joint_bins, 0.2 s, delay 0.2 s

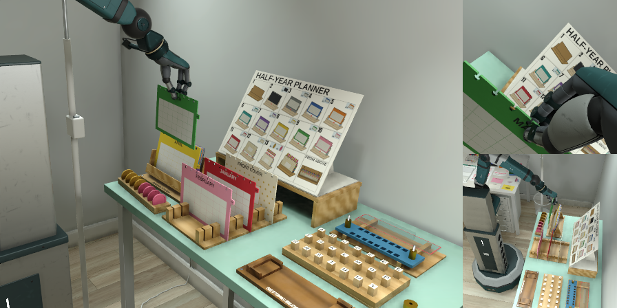R joints 93 10 111 18 0, 51 -548 314, -1 -7 -100, -5 -100 7, 0, tips 16 41 124, 21 51 125, 6 52 125. Torso joints 674. Base. Camera -1008 170 603, 70 -62 -34, -65 -76 5

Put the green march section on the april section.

128 128 128 128 128 0 128 128 128 128 128 128 128 128 128 128 131 128 128
